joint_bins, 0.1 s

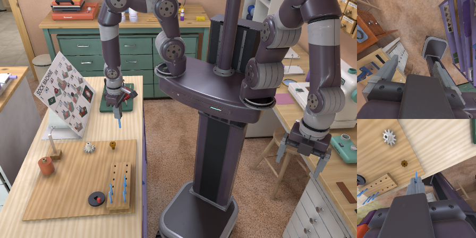R joints 43 10 55 112 6 2 21, 233 -347 992, 1 0 -100, -94 -34 -1, 4. L joints 43 12 7 128 0 33 -44, 273 389 1154, 0 0 -100, 0 -100 0, 94. Torso joints 869. Base. Camera 924 372 1738, -68 -40 -62, -53 85 3

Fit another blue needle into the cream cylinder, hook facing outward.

149 127 127 124 121 134 85 0 128 128 128 128 128 128 128 255 128 128 128 128
